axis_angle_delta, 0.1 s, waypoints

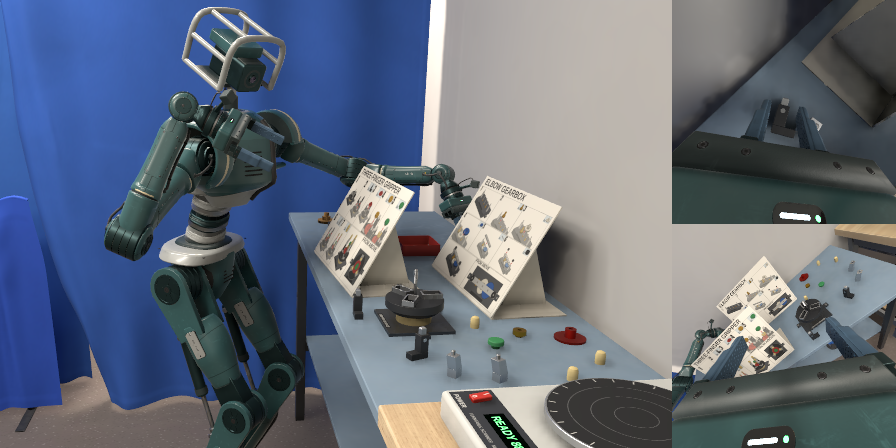R 322 -342 378, 82 37 -43, 22 -91 -36, 110. L 643 375 64, 51 -27 -82, -46 -89 0, 36. Base. Camera 981 -1697 580, -34 91 -23, 93 36 3

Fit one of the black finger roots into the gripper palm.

left position: 0.3 0.0 -2.7; rotation: 0.02 -0.01 -1.00 4.9; gripper: 3.3
base: 0.0 0.0 0.0
